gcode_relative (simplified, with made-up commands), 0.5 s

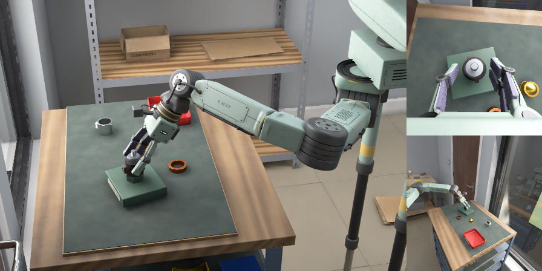R 828 29 97, 57 3 -82, 5 -100 0, 65. Camera 908 1345 985, -16 -83 -53, -98 19 0

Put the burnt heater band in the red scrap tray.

G91 G1 X0.5 Y0.1 Z-0.2 A0.0 B0.0 C0.0 S37.1
